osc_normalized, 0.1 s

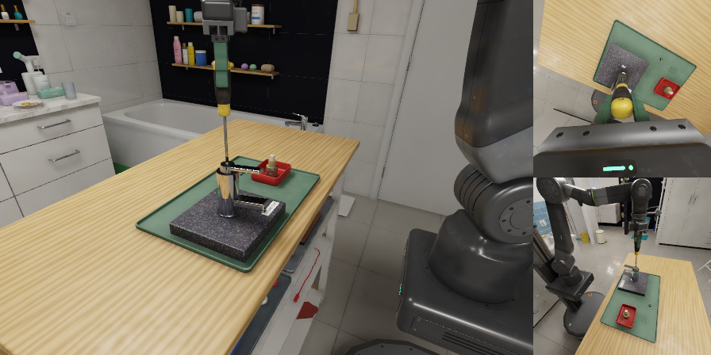R 559 105 328, 0 0 -100, 51 -86 0, 31. Base. Camera 240 570 419, 38 -80 -47, -89 -45 3

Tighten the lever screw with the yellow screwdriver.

[0.002, 0.000, -0.001, 0.000, 0.000, 0.000, 0.61, 0.000, 0.000, 0.000]
